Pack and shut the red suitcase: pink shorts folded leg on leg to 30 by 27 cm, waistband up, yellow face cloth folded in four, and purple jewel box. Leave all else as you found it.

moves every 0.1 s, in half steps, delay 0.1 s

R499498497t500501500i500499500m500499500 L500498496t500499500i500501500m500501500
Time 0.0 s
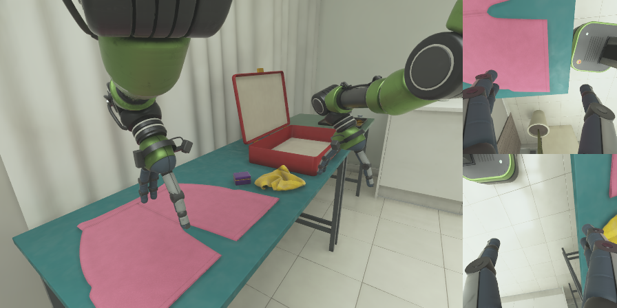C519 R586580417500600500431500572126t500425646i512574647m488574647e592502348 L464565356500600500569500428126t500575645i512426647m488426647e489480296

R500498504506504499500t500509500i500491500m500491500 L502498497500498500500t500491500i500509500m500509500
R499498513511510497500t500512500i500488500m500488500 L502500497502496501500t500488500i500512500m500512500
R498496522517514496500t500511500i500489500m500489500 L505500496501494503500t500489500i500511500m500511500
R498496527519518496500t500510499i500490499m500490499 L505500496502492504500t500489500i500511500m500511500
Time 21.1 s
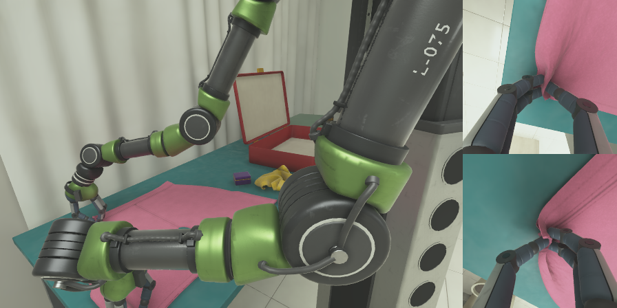C519 R380613416500600500596500527000t500505640i512519645m488517646e480533412 L450613332500600500539500592000t500516644i512499646m488500645e527540304

R502492501 L508474505497500501500
R503486502498498503500 L509464508
R505480503498500503500 L513454513496500502500
R506476506496500502500 L517450515496500502500
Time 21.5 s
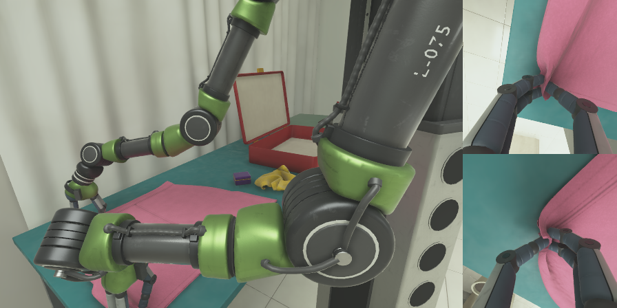C519 R380612417499600499596501528000t500505640i512519645m488517646e481534412 L450609333499600499539501592000t500516644i512500646m488500645e529541304

R506474506496500502500 L519446519495502504500
R506474506495500504500 L522446525495502504500
R506472506495498504500 L526446530493502503500
R507472507494498506500 L529446537493502503500
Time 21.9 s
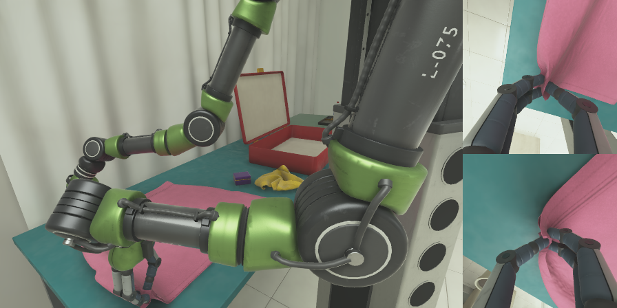C519 R381608418498600497596503528000t500505640i512519645m488517646e483535412 L453600336497600496539505592000t500516644i512500646m488500645e532542305

R509470508494498506500 L532448539493502503500
R511472512494498506500 L535452543495502504500
R511474512492498505500 L536456544494502506500
R511476512492498505500 L535460546494500506500
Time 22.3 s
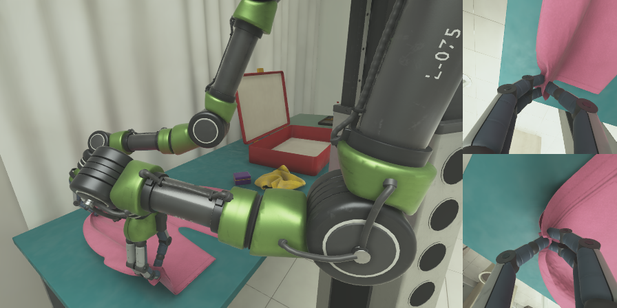C519 R382604419495600493596507529000t500505640i512519645m488517646e486536413 L458592343495600493540509591000t500516644i512500646m488500645e536542305

R511478512491498506500 L535466543492500505500
R511480512494498506500 L533470542493500503500
R511482512494498506500 L531474538495500504500
R510484511495498504500 L530478535495500504500
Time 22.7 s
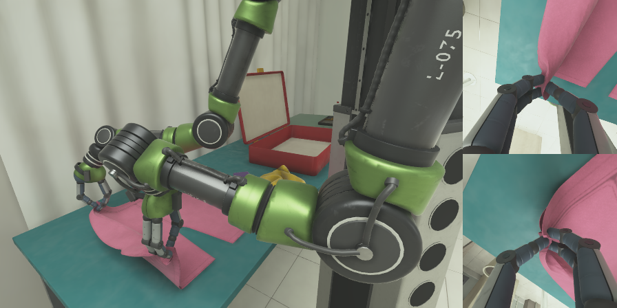C519 R383600421492599489595511530000t500505640i512519645m488517646e489537414 L463587350492599488540514590000t500516644i512500646m488500645e539543306

R510486511495498504500 L526484530
R507488507 L520488524496500502500
R507492504 L514492516
R503496502499500502500
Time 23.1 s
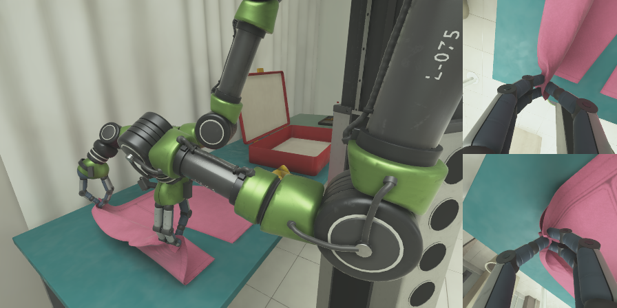C519 R384598423490599486594514530000t500505640i512519645m488517646e490538415 L467584355491599486540517590000t500516644i512500646m488500645e540543307

hold
hold
hold
hold
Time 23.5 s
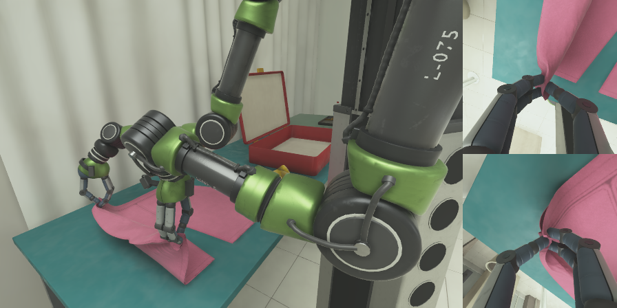C519 R384598423490598486594514530000t500505640i512519645m488517646e491538415 L467584356490599486540517590000t500516644i512500646m488500645e540543307

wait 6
B498499500
B492494500
B482486500
B471477500
B461469500
